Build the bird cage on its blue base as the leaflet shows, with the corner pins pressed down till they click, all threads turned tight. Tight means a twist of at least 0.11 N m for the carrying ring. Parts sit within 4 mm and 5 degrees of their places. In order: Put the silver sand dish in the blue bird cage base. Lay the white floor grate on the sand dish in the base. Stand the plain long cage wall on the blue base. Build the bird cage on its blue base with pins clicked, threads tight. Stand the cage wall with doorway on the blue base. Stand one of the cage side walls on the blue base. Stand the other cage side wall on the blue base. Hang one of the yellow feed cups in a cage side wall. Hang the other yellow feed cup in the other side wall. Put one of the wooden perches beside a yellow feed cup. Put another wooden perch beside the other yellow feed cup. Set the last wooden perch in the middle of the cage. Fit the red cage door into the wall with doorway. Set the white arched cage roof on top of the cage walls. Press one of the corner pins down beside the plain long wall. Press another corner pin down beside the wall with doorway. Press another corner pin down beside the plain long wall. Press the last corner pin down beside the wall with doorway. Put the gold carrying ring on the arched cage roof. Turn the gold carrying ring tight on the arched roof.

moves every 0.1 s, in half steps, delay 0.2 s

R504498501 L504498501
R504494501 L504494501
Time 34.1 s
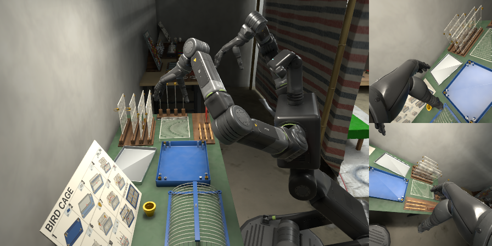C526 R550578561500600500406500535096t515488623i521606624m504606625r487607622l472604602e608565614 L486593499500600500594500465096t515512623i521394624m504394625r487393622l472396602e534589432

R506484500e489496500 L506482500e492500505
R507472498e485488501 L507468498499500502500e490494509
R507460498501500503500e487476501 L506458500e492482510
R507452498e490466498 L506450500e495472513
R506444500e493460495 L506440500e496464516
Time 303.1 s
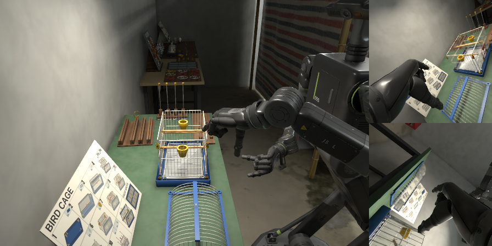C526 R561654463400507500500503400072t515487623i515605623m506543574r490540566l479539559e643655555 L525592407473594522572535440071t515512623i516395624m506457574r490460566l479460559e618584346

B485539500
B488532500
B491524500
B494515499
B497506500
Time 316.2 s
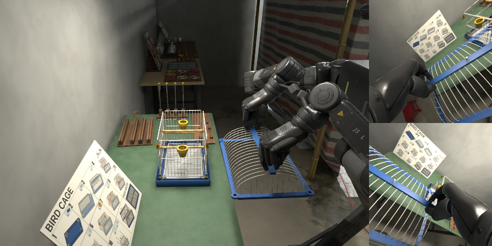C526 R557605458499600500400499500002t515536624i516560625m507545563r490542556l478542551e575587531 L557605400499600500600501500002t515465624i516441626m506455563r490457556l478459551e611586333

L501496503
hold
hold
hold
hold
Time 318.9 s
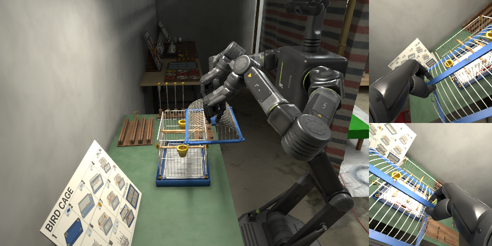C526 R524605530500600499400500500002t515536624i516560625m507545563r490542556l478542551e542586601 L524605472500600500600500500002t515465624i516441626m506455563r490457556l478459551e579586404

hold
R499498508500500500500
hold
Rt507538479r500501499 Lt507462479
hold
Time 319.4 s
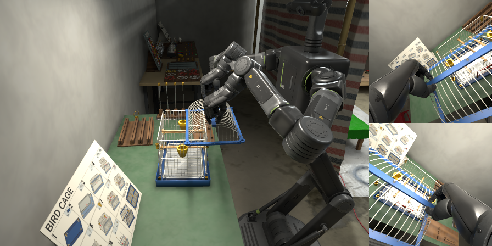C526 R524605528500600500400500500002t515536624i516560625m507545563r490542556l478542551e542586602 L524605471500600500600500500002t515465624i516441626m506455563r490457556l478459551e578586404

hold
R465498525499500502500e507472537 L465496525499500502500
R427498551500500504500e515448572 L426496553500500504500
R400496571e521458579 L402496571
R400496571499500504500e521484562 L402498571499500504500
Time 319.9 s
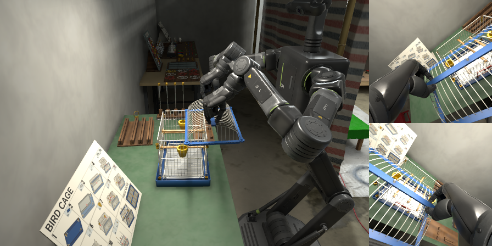C526 R520605530499600501400499500002t516536624i516560625m507545563r490543556l478542551e544582608 L520605473499600500600501500002t516465624i516441626m506455563r490457556l478459551e572587409

R404496566498500506500e520498548 L404496566500500506500
R413496559 L413496559
R445494537500500504500 L444494539
R479496515
L499496502
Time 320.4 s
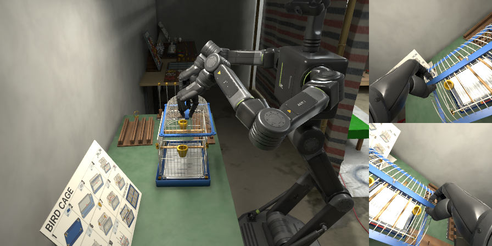C526 R496605547497600500400497500002t516536624i516560625m507545563r490543556l478542551e548580619 L496605489497600500600503500002t516465624i516441626m506455563r490457556l478459551e557588425

hold
L503498499499500502500
hold
hold
hold
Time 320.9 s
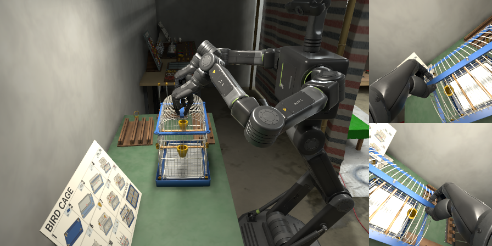C526 R495605547496600500400496500002t516536624i516560625m507545563r490543556l478542551e548580619 L495605490496600500600504500002t516465624i516441626m506455563r490457556l478459551e556588425

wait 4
R503496499
hold
L503496499
hold
hold
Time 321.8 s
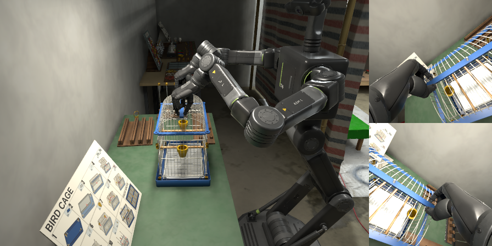C526 R495605547496600500400496500002t516536624i516560625m507545563r490543556l478542551e548580619 L495605490496600500600504500002t516465624i516441626m506455563r490457556l478459551e556588425

hold
R504512501 L502512501
R504526501 L503528503
R504532501 L503532503
R502526501 L502526501
R503520499 L502520501
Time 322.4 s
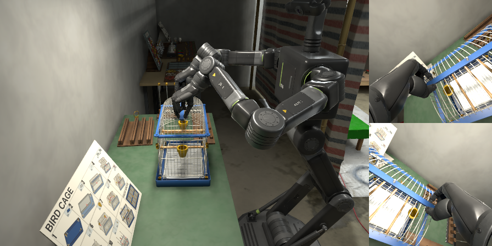C526 R495609547496600501400496500002t516536624i516560625m507545563r490543556l478542551e548582620 L495610490496600500600504500002t516465624i516441626m506455563r490457556l478459551e557590424

R503518499 L504516501
hold
hold
hold
R502498501t504529486i506468484 L502498501t505470486i507533483
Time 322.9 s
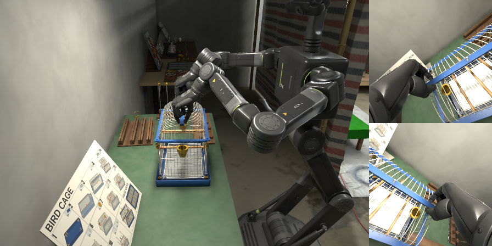C526 R495613547496600500400496500002t515535624i516560626m507545563r490543556l478542551e549584620 L495613489496600500600504500003t515466624i516441626m506455563r490457556l478459551e558592424

Rt501511496i502488496 Lt502489497i502512496
Rt500499500i500501500 Lt500501500i500499500
Rt500499500i499501500 Lt500501500i500498500
Rt500499500i499502500 Lt500501500i500498500
Rt501498500i500502500 Lt500502500i500498500
Rt500494500i500505500m500500502r500499501l500499501 Lt500505499i499495499m500500502r500501501l500501501
Rt500489500i500508499r500499502 Lt500510499i499492499m500500504r500501502l500501504
Rt500489500i500505499m500499507r500498506l500499504 Lt500510500m500501504r500502506l500501503
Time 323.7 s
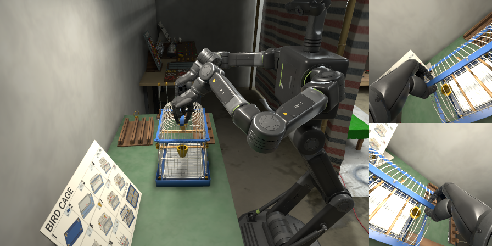C526 R495613547496600500400496500008t515532624i515564626m507545563r490543556l478541551e549584620 L495613490496600500600504500008t515469624i516437626m506455563r490457556l478459551e558592424

Rt500490500i500502500m500500506r500499504l501498505 Lt500505501i500496500m500503505r500501504l501501506
R504496501m499500506l501499506 L504496501t500500501m500502505r500501506l501501504
R504486501m499500502r500498503l501500503 L504484501m500500503r500501505l501501504
R502470501t500500501m500500502r500498503l500501503 L502470501m500500502r500501503
R502454501t500504501m500500502r500499503l500500502 L502454501i500501500m500500502r500500502
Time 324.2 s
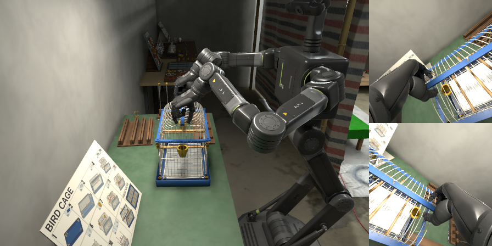C526 R495613547496600500400496500023t515519624i515569626m506544571r490540561l478539557e549584620 L495613490496600500600504500018t515477625i515430625m507458571r490459564l479461558e558592424

R502444501r500500502 L502444501m500500502r500500501
R504430501t500504500m500500502e495460496 L502430501
R502426501r500501501l501499501 L504426501m500499502e488460508
R502446501r500501501 L504446501e491464507
R502474501r500501501
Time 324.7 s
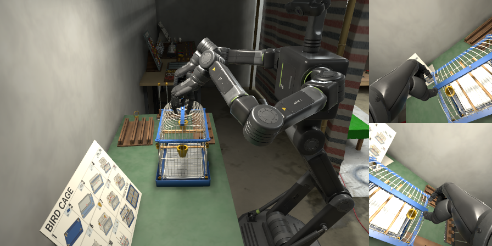C526 R495599547496600500400496500018t515524625i515569626m506544573r490539565l478539559e548576618 L495599490496600500600504500017t515476625i515431625m507457573r490460566l479461559e555585426

hold
hold
hold
hold
hold
Rt500499500i500502500m500499501
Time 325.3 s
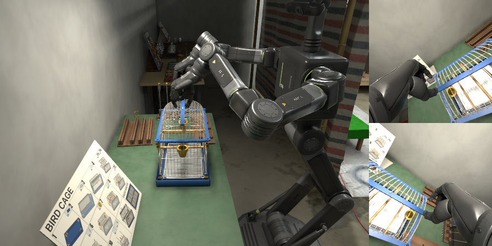C526 R495596547496600500400496500018t515524625i515569626m506544573r490540566l479539560e547574618 L495596490496600500600504500017t515476625i515431625m507457574r490460566l479461559e555583426

Rt500492501i501511501m499501510
Rt499479501i503522501m498513534
Rt500469500i506530500m499542548
Rt500472497i505525497m500554539
Ri505515497m502549517
Rm502527502
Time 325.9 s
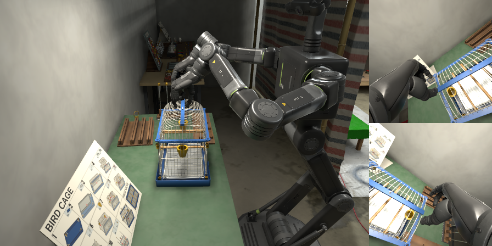C526 R495596547496600500400496500080t515494625i521600626m505579623r490540566l479539560e547574618 L495596490496600500600504500017t515476625i515431625m507457574r490460566l479461559e555583426

Ri502502500
Rt500499500
hold
R502498505t500508501i500494501m500497500 L503496499
R502504539500492500500t500514501i500489501m500492500 L508494479502510505500
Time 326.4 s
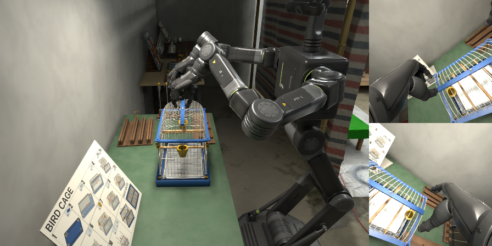C526 R495596547496600500400496500096t515488623i524606624m507606625r490540566l479539560e547574618 L495596490496600500600504500017t515476625i515431625m507457574r490460566l479461559e555583426

R499510581500484500500t500512501i500488501m500487500 L515492456505524510500
R499514609500478500500t500512500i500488500m500488500 L521494441505532515500
R501514614499476497500t500513500i500488500m500488500 L523492440505532515500
R499514613501476498500t500513500i500489500m500488500 L521492440505532515500
R497514613501476498500t500513500i500488500m500488500 L519492439506532513500
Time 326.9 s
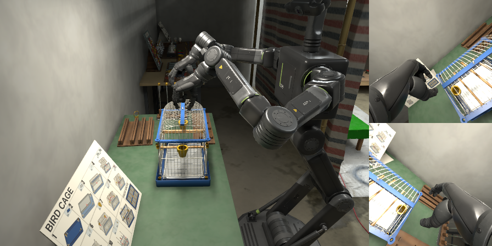C526 R495599566496600500401496487068t515507624i523588625m507590625r490540566l479539560e557579634 L497595480488599505597513482017t515476625i515431625m507457574r490460566l479461559e566586414

R496516610500478500500t500511500i500488500m500488500 L519494439506532513500
R495514612500478500500t500509500i500488500m500488500 L519492439505532515500
R498514611500478500500t500501500i500498500m500498500 L519492439505534515500
R499514613501476498500t501515497i499492498m499492498r500500498l500501498e559498542 L519492439505534515500
R499514613501476498500t500501500i500498500m500496500r500500501l500500499 L519494439506532513500
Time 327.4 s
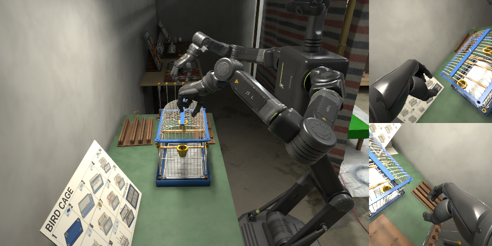C526 R494603593497600500405497468036t515522624i523571626m507573625r490540566l479539560e574582650 L501593465478597514586525456017t515476625i515431625m507457574r490460566l479461559e584588400

R498514611501478498500t501508498i500494499m500495499r500501500l500500499 L516492442506530513500
R498516611500478500500t502519494i499488498m500489497r500501498l500500498 L511494459503522510500
R497516613500476500500t500497501i501501501m500500501r500500501l500500501
R497514613500476500500i501505501r500499501
R497516613501476498500r500500502
